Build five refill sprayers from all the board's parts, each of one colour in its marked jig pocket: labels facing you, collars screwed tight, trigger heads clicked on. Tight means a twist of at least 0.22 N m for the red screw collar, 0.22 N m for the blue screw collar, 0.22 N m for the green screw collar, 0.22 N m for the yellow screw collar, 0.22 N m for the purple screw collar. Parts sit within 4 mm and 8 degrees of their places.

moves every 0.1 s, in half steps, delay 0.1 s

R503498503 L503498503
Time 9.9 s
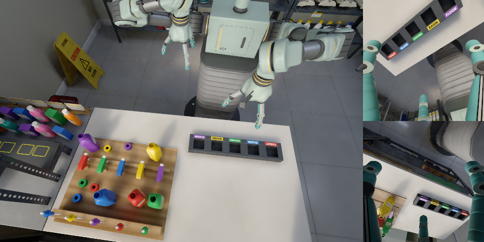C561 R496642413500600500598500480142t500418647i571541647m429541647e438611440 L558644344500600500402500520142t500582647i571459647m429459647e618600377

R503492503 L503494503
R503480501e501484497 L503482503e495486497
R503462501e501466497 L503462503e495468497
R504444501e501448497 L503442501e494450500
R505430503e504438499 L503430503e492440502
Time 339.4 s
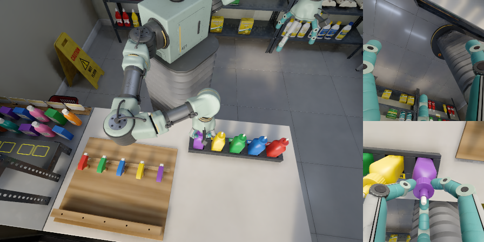C561 R518683335500600500420500560029t500478645i520511645m482512645e451625314 L604620409500600500431500428142t500582647i571459647m429459647e612576477

R498500502498618500500
R498502502498618500500
R498500502500618500500
R498500502500618500500
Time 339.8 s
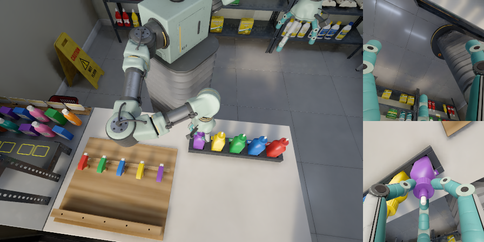C561 R518683335500600500474500596029t500478645i520511645m482512645e451629314 L604620409500600500431500428142t500582647i571459647m429459647e612576477

R500500502500618500500
R500502502500616500500
R500502502500616500500
R500500502500618500500i475488486m521483487
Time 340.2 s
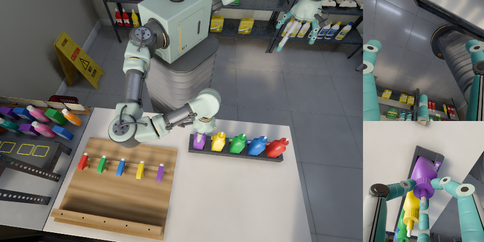C561 R518683335500600500538500592029t500478645i520511645m482512645e452634315 L604620409500600500431500428142t500582647i571459647m429459647e612576477

R500500502500618500500
R500500502500618500500
R498502502500618500500
R498502502498618500500
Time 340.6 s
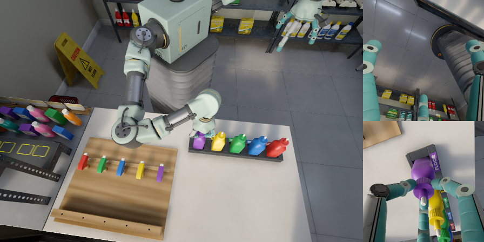C561 R518683335500600500587500549029t500478645i520511645m481512645e452638315 L604620409500600500431500428142t500582647i571459647m429459647e612576477

R500502502498612500500
R500500502500580500500
R500500502500544500500
hold
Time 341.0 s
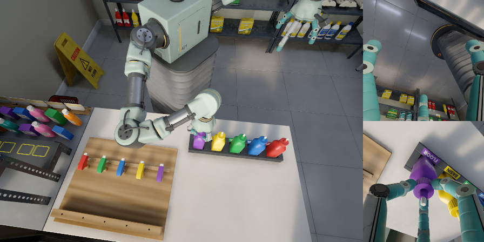C561 R518683335500600500600500495029t500478645i520511645m481511645e453643316 L604620409500600500431500428142t500582647i571459647m429459647e612576477

R500500502500504500500
hold
hold
R500500502500496500500t500510496i487494494m511491494
R500500502500492500500t500499500i499500500m501500500
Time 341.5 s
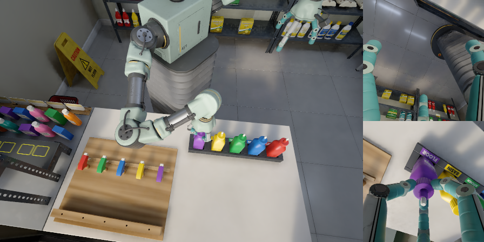C561 R518683335500600500600500490029t500478645i520511645m481511645e453644316 L604620409500600500431500428142t500582647i571459647m429459647e612576477

R498500502500482500500t500499500i501501500m499501500
R498500502500464500500t500498500i502501500m498501500
R498500502500428500500t500498500i502501500m498501500
R500500502500392500500
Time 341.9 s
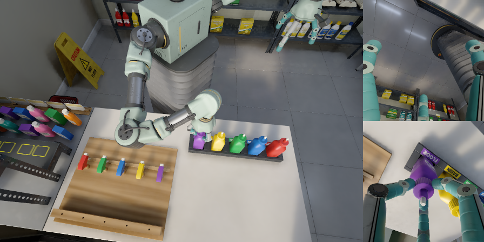C561 R518683335500600500600500498033t500475646i521513645m479512646e453643316 L604620409500600500431500428142t500582647i571459647m429459647e612576477

R500498502500368500500
R500496504500358500500t500499500i501501500m498501500
R498496504500354500500t500498500i502501500m498501500
R498496502500354500500
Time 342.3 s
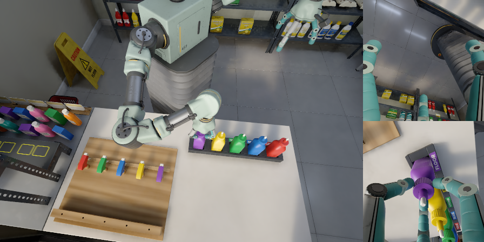C561 R518683335499600500581500559037t500473646i523513646m478513646e452638315 L604620409500600500431500428142t500582647i571459647m429459647e612576477

R498496502500352500500i501501501m498501501
R498496502502354498500i501501501
R500496502502352500500t500499501
R498496502500354500500
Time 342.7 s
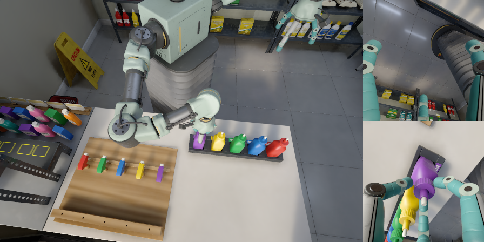C561 R518683335500600500511500599041t500472646i525514646m476514647e451632314 L604620409500600500431500428142t500582647i571459647m429459647e612576477

R500496502500354500500
R498496502500354498500
R498496502500352500500
R498498502500352500500
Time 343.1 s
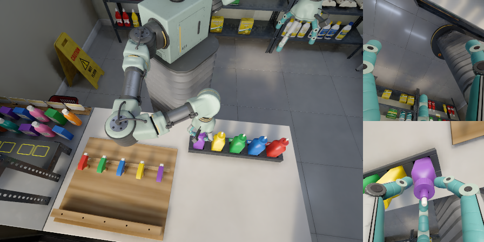C561 R518683335500600500434500576042t500471647i525515647m475515647e451626314 L604620409500600500431500428142t500582647i571459647m429459647e612576477

R498498502500352500500
R500498502502354500500
R500496502500354500500
R500496502500354500500
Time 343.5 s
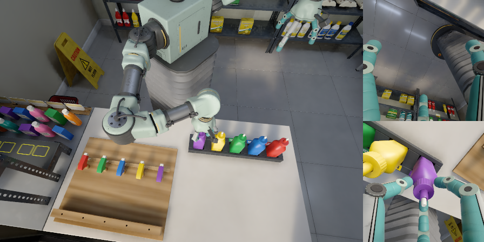C561 R518683335500600500400500502042t500471647i525515647m475515647e451622314 L604620409500600500431500428142t500582647i571459647m429459647e612576477

R498496502500352500500
R498496502500352500500
R498496502500354500500
R500496504502354500500
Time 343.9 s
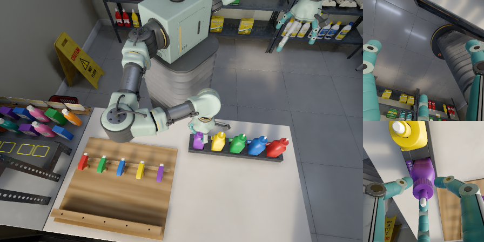C561 R518683335500600500430500428042t500471647i525515647m475515647e451617314 L604620409500600500431500428142t500582647i571459647m429459647e612576477

R500496504502354500500
R500496502500352500500
R498498502500352500500
R498498502500360500500
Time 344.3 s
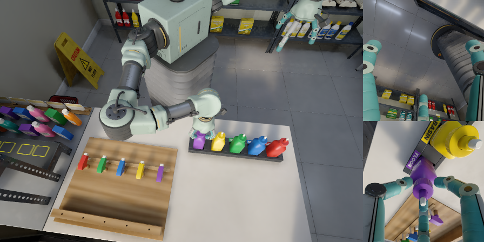C561 R518683335500600500505500400042t500471647i525515647m475515647e452613314 L604620409500600500431500428142t500582647i571459647m429459647e612576477

R498498502500400500500
R500496502500444500500
R500496502
hold
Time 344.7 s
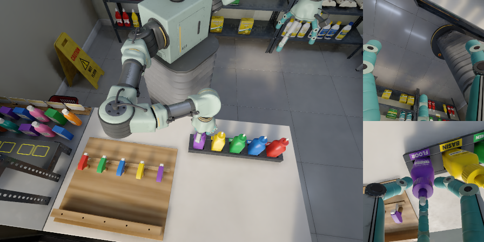C561 R518683335500600500563500423042t500471647i525515647m475515647e452610314 L604620409500600500431500428142t500582647i571459647m429459647e612576477

hold
hold
Rt500506500i496497500m505497500
R498498502500504500500
R498498502500506500500t500506500i496497500
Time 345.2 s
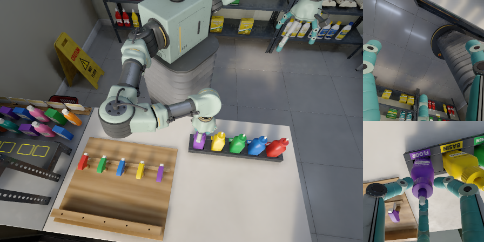C561 R518683335500600500565500424038t500474647i523514647m477514647e452610314 L604620409500600500431500428142t500582647i571459647m429459647e612576477

R498498502500510500500t500504500i496498500m504498500
R498498502500510500500t500507497i493496497m508495496
R498500502500510500500t500512494i486492493m515491492
R500500502500526500500t500514493i482490490m517489490
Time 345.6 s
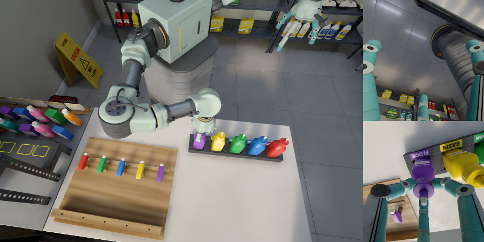C561 R518683335500600500561500421031t500477647i521511647m480512647e452610314 L604620409500600500431500428142t500582647i571459647m429459647e612576477

R500500502500558500500t500514494m517489491
R500500502500588500500t500514494i482491491m517489491
R500500502498606500500
R498500502498612500500
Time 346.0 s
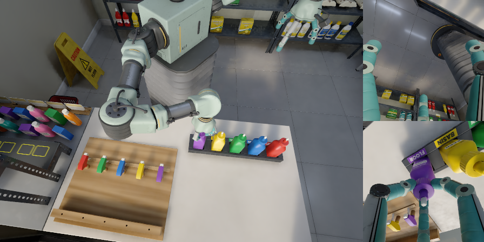C561 R518683335500600500533501406029t500478646i520511646m481512646e452612314 L604620409500600500431500428142t500582647i571459647m429459647e612576477

R498500502498614500500t500517492i479489489m520487489
R498502502500614500500
R500502502500614500500t500519491i477488487m522486487
R500500502500614500500t500520490i475487485m524485485
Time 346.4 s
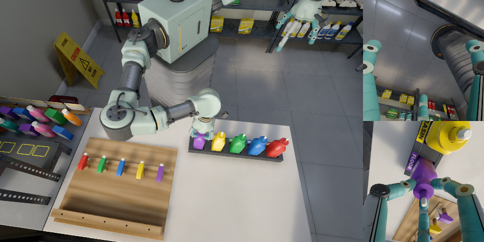C561 R518683335500600500470500405029t500478646i520511646m481512646e452615314 L604620409500600500431500428142t500582647i571459647m429459647e612576477

R498500502498614500500
R498500502498614500500
R498500502498614500500
R500500502500614500500
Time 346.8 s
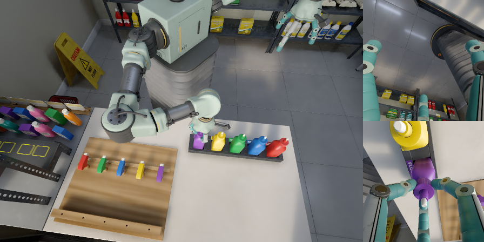C561 R518683335499600500419500441029t500478646i519511645m481512646e451619314 L604620409500600500431500428142t500582647i571459647m429459647e612576477

R500500502500614498500
R498500502500614500500
R498500502498614500500
R498500502500614500500
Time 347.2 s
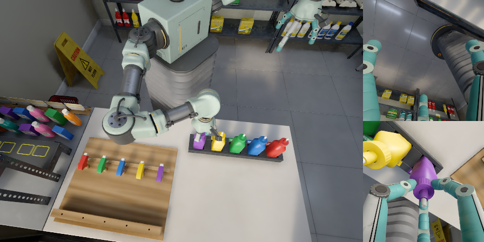C561 R518684335500600500400500501028t500478646i519511645m481511646e451622314 L604620409500600500431500428142t500582647i571459647m429459647e612576477

R500500502498614500500
R500500502500614500500
R500502502500614500500
R500500502500614500500
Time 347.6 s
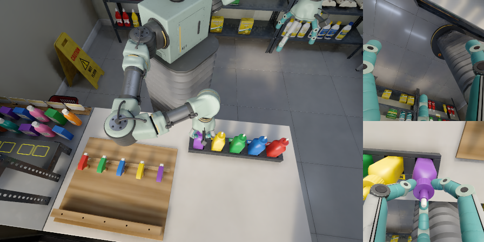C561 R518684335500600500421500561028t500478646i519511645m481512646e451626314 L604620409500600500431500428142t500582647i571459647m429459647e612576477

R498500502498616500500
R498500502498614500500
R500502502500604500500
R500502502500592500500
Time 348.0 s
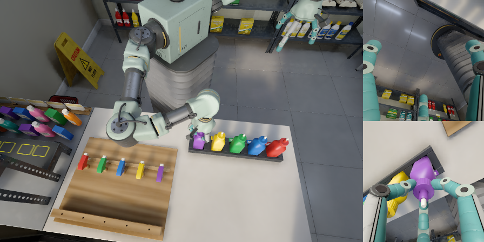C561 R518684335500600500473500596028t500478646i519511645m481512646e451630314 L604620409500600500431500428142t500582647i571459647m429459647e612576477

R500500502500584500500
R500500502500580500500
R500500502500578500500
R500502502500578500500
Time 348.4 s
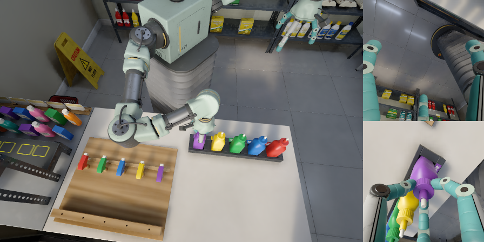C561 R518684335500600500521500598028t500478646i520511645m481512646e451634315 L604620409500600500431500428142t500582647i571459647m429459647e612576477

R500502502500578500500
R498500502500580500500m522482485
R498500502500580502500
R498502504500578502500i471492485m518479486
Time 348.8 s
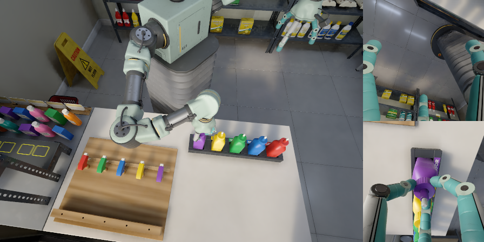C561 R518684335500600500560500580029t500478646i523507645m485515645e451637315 L604620409500600500431500428142t500582647i571459647m429459647e612576477

R500502504500564500500i469495485m517476486
R498500504500548500500i468498485m515475486
R498500504500536500500i467500486m514474487
R500498502500494500500i467500485m514473486
